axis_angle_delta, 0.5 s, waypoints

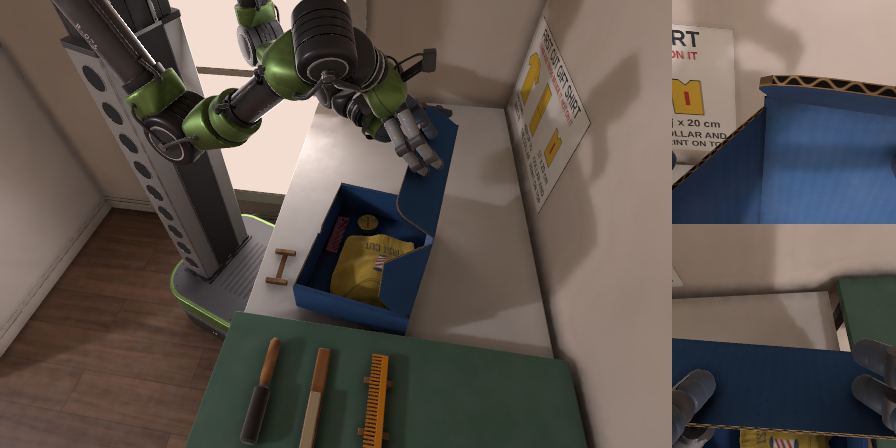R 659 -79 351, 66 13 -74, 31 -94 11, 79, tips 0 -49 146, 12 47 147, -12 47 147. L 650 47 279, 94 29 -21, 29 -96 0, 126, tips 0 72 145, 12 -71 147, -12 -71 147. Base. Camera 773 -562 730, -33 56 -76, 87 49 -2

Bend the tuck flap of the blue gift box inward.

right position: -0.5 -0.2 -2.5; rotation: -0.33 0.94 -0.02 3.5; gripper: 8.2; thumb: 0.0 -0.2 -0.1; index: 0.0 0.1 0.0; middle: 0.0 0.1 0.0
left position: 0.1 0.1 -1.3; rotation: 0.32 0.33 0.89 0.5; gripper: 12.5; thumb: 0.0 -0.1 0.0; index: 0.0 0.0 0.0; middle: 0.0 -0.1 0.0
base: 0.0 0.0 0.0
